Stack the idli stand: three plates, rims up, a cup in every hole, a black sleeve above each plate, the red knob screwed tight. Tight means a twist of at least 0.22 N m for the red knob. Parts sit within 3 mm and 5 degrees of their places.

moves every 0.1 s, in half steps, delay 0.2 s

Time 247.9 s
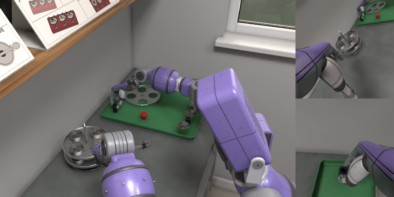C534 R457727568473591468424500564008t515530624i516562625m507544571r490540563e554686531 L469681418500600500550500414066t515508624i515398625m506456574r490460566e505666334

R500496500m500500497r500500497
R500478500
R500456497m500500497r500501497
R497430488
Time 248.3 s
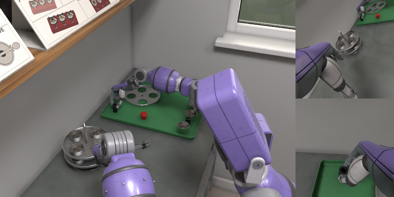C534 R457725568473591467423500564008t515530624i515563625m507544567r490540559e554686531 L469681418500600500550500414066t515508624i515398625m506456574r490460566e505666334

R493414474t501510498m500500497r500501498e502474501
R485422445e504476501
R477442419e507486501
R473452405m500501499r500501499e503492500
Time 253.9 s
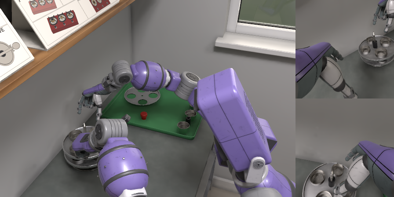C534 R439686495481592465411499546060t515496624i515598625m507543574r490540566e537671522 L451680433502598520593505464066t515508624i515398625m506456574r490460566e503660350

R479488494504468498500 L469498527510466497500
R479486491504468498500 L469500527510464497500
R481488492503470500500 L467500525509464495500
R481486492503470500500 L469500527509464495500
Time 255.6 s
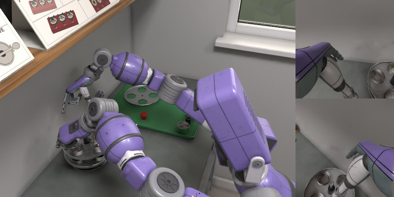C534 R433680497502594466400501498066t515491624i515602625m507543574r490540566e524666512 L437680452495594534598499519066t515508624i515398625m506456574r490460566e506656382

B490468466
B490467466
B490467465
B490470468
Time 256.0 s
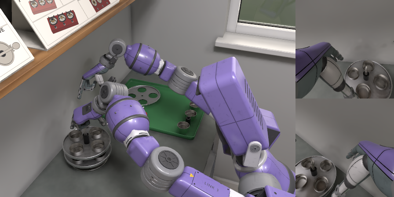C534 R448680529498594466400501508066t515491624i515602625m507543574r490540566e539666532 L448680483498594534600499509066t515508624i515398625m506456574r490460566e508656404

B491473471
B493478477
B496484483
B498492491
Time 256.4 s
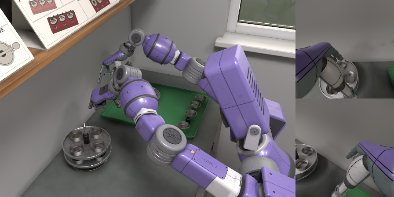C534 R462680551495594466401501516066t515491624i515602625m507543574r490540566e554666549 L458680506501594534600499501066t515508624i515398625m506456574r490460566e512656424

B499496496
B500494494
B500487487
B499480479
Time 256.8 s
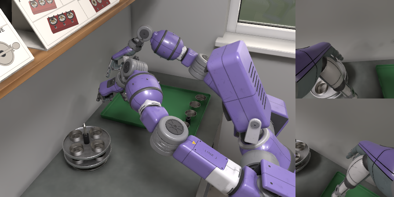C534 R466680558495594466402501518066t515491624i515602625m507543574r490540566e558666553 L461680512502594534600499499066t515508624i515398625m506456574r490460566e513656429

B498473473
B498469469
B497466467
B497466466
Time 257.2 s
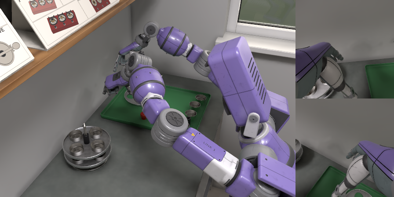C534 R477680576493594467403501525066t515491624i515602625m507543574r490540566e569666566 L469680531504594534600499492066t515508624i515398625m506456574r490460566e516656446

B498467467
B498469469
B498474474
B499480480
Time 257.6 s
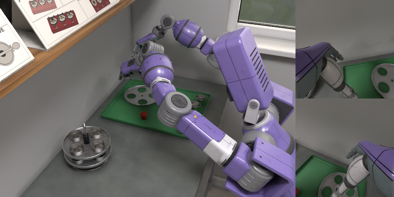C534 R497680603489594468406501535066t515491624i515602625m507543574r490540566e587666584 L484680559507594533598499482066t515508624i515398625m506456574r490460566e522656469

B499486485
B500493493
hold
hold
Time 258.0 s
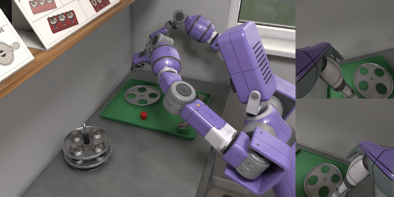C534 R508680617487594468408501540066t515491624i515602625m507543574r490540566e596666591 L494680573509594533597499477066t515508624i515398625m506456574r490460566e525656480

hold
hold
hold
hold
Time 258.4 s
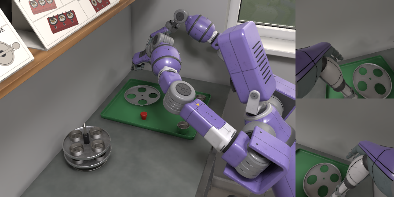C534 R508680616487594468408501540066t515491624i515602625m507543574r490540566e595666590 L493680573509594533597499477066t515508624i515398625m506456574r490460566e525656479

hold
R496520502 L496520502
R489546504 L491546505
R481574508 L483574509
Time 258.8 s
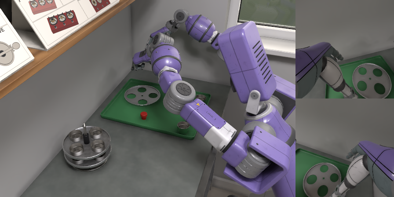C534 R508681616487594468408501540066t515491624i515602625m507543574r490540566e595667591 L493681573509594533597499477066t515508624i515398625m506456574r490460566e525657479

R476590511 L477590510
R475600513 L474600510
R475604513 L476604511e488552503
R476602511 L476602511e492546507
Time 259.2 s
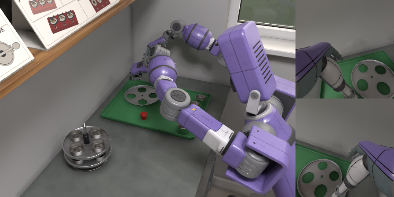C534 R503699619488594468408501540066t515491624i515602625m507543574r490540566e594676592 L489699575509594533597499477066t515508624i515398625m506456574r490460566e521667479

R477594510e484536495 L479594511
R483572509 L484572508
R488548506 L489546504
R494526501 L496524502
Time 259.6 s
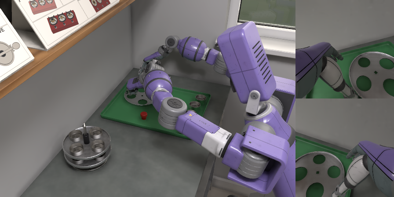C534 R498719621488594468408501540066t515491624i515602625m507543574r490540566e590683591 L484719577509594533597499477066t515508624i515398625m506456574r490460566e520676481

hold
L500500500
hold
R500502503t500499500i500501500 L502504501500498500500t500502500i500498500
R504518508500496500500t500496499i500503499 L509518505500494500500t500504499i500496499
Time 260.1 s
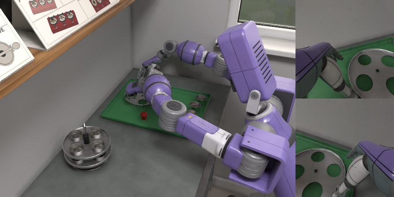C534 R498722621487594468408501540066t515491624i515602625m507543574r490540566e590685591 L483722578509594533597499477066t515508624i515398625m506456574r490460566e520678482

R507534511500492500500 L515532507500492500500
R505538509 L511538506e502534507
R502536504 L504536501
R500532500 L500534500
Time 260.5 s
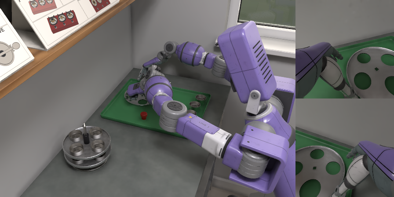C534 R499728623489594468407501536070t515488623i515603625m507543574r490540566e588688590 L485728579508594533598499481072t515512623i515394624m506456574r490460566e521682483

R500526497 L500526500
R498516493 L504516508
R495506486 L505508514
R495504483 L505504517
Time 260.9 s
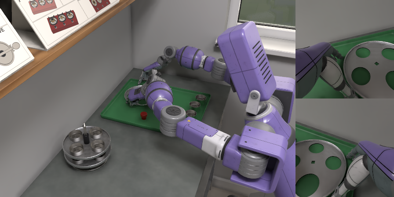C534 R498733622489594468407501536070t515488623i515603625m507543574r490540566e589691590 L486733579508594533598499481072t515512623i515394624m506456574r490460566e521686484

R497506485i500503499 L505504514
R495510486 L506508512
R494512488i503501500 L506510512i502501501
Rt502501501 Lt503498501i503503501
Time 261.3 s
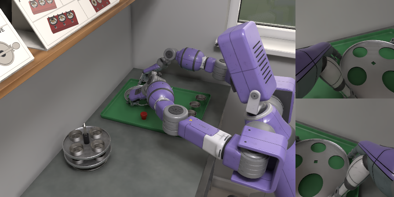C534 R498734620488594468407501537073t514487623i513606623m507543574r490540566e591691591 L486734581508594533598499481074t513514622i513393623m506456574r490460566e524687487

R496508492t503502501i505498501 L504508508t504497501i504504502
Lt505496502i505504502
Rt504503501i506497502 Lt506495502i505504502
Lt506494502
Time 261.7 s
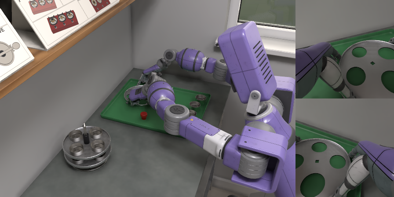C534 R498734620488594469407500538074t513486622i513608622m507543574r490540566e591692591 L486734582507594533598499482076t512516622i513393623m506456574r490460566e525687487

Rt504504502i506497502 Lt507493503i506504502
R495504491i506496502 L508506509t507492503
R495496491t504504502i506495503 L508496509
R495482491i506494503 L508482509t507491503i506505502
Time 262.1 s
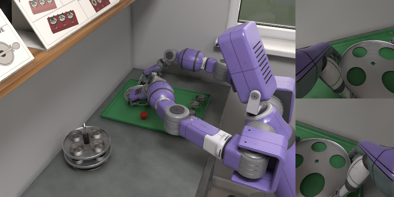C534 R498734620488594469407500538074t514486622i514608622m507543574r490540566e591692591 L486734582506594533598500482076t513516622i514393623m506456574r490460566e525687487

R496458489t505504502i506493503 L508460509t507491503
R495438486 L506438505
R491426475i506492503e494460501 L501426496t507490503
R482424461i507492504 L494422482501504498500t507489503i505505502
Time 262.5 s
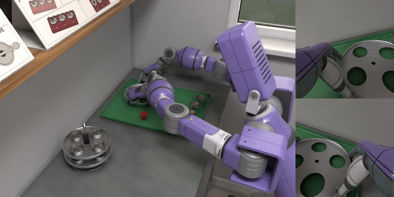C534 R498729620488594468408501538074t514487623i514608623m507543574r490540566e591688591 L486729582507594533598499482075t514515622i515394623m506456574r490460566e524683487

R472430435500500500500i507491504 L481430457501508498500t507489504e462456448
R463440408499504502500t505505502 L469442433501510498500t507488504
R457448393499504502500i507490504 L460448418501512498500t507488504i505506503
R457452390499504502500i507490504 L457450415501512498500
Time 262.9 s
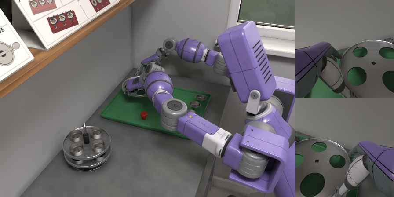C534 R494713610487594469409501541074t514487623i515608623m507543574r490540566e592681591 L481713572508594533598499479075t514515622i515394623m506456574r490460566e517675476

R457452390499504502500 L457452415500512500500t508487504
R458452388498504499500i506489504e468468483 L459452417500512500500i505508503e469482417
R456452387498504499500t505506502i506489504e461464475 L457452415501512498500t508488504e479480420
R456452387499504502500e458462470 L457452415503510500500i505510503e482486422
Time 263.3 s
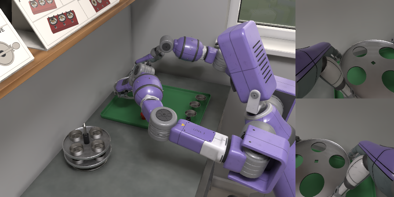C534 R486703589485594470412501547073t515487623i515608623m507543574r490540566e588675589 L470703552510594532596499473074t514513623i515392623m506456574r490460566e508672457

R458454388499502502500i506488504 L459452417502510501500i505510504e488490427
R458452388500502500500 L459450417500512500500t509488504i505511504e492488438
R458450385498504499500t505506502 L458450414500512500500e496490441
R457450383498504499500 L457452413502512501500i505512504e498488445
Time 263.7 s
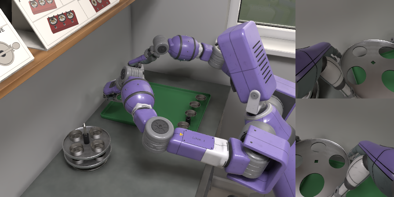C534 R479695571483594471414501551073t515487623i515608623m507543574r490540566e579668582 L462695534512594532595499468074t514512623i515391622m506456574r490460566e505669441

R457460383500504500500i506487504 L457460413502510501500i504512504
R456466384499504502500 L457464413503510500500i504513504
R453478382t506507502 L456476410500508500500
R451490381499500502500i505487504e443482417 L456490407500506500500
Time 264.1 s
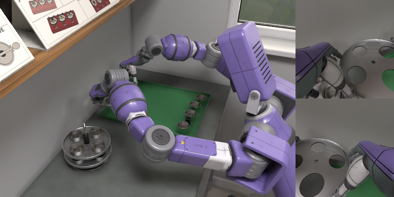C534 R470686550482594472418501557073t515487623i516607623m507543574r490540566e568661569 L451686514514594531592499462074t515513623i515392623m506456574r490460566e505668429

R451500381e443486410 L458500408500506500500i504513505
R451502378499498502500t506508503e450492402 L456502407502506501500
R453506382500500500500 L458504411502506501500i505514505
R457504390t506509503i505487504 L463502418i505515505
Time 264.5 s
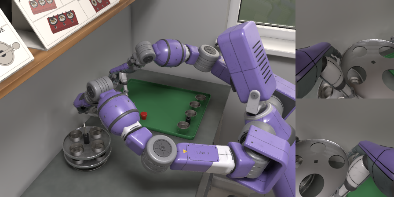C534 R461684527481594472419501559073t515486622i516606623m507543574r490540566e557658551 L441685492515594530591499459073t515513623i515392623m506456574r490460566e506670419

R466504410499498502500 L473502438500506500500
R475504432i505487504 L481500460i505515505
R486502459t507510503i504487504 L494500488t507487504
Li505515505
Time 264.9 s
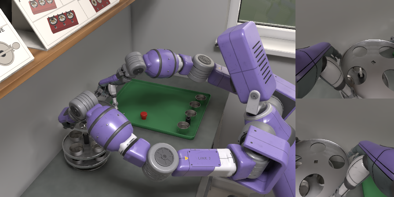C534 R453685509481594473420501560073t514486622i516606624m507543574r490540566e551660532 L433686474516594530590499457073t516513623i515393623m506456574r490460566e507671416

Ri504486504 Lt507486504
Rt508510503i505486504
Rt508511503 Lt507485504
B499503498
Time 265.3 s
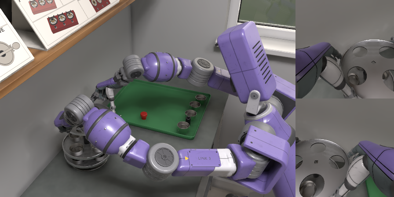C534 R452686507481594473420501560073t514486622i515606624m507543574r490540566e550660531 L432686472515594530590499457074t515514622i515394624m506456574r490460566e507671416

Rt508512504 Li505515505 B498507495
B497512491
Ri505486504 Lt507485504 B496516488
Rt508513504 Lt507484504 B495520484
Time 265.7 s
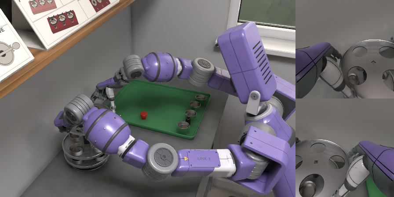C534 R452686507480594473421501561073t514486622i515605624m507543574r490540566e551660529 L431686472516594530590499456073t515513623i515394624m506456574r490460566e505671415

B494525481
Rt508514504 B494528479
Lt507483504i505515505 B493532476
Rt509514504 L507498511 B492534474
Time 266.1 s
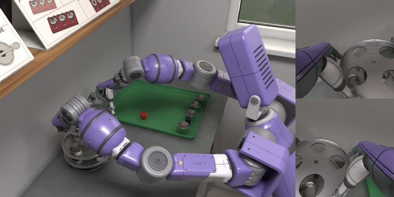C534 R452685506479594474424501565073t514486622i515605624m507543574r490540566e552660523 L429686472517594529587499451073t515513623i515394624m506456574r490460566e500671411

Rt509514504 B492536473
B492537472
B492537471
Rt509514504 B491537471
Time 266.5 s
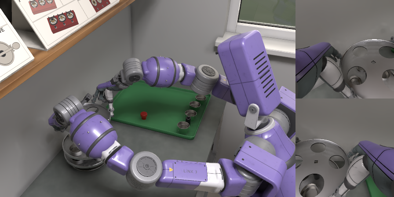C534 R452685504477594476430501571073t515487623i515606624m507543574r490540566e553660513 L426686472520594527583499444072t515512623i515394623m506456574r490460566e492671406

Rt509515504 Li505517505 B491537471
B492537472
B492536473
B493532476
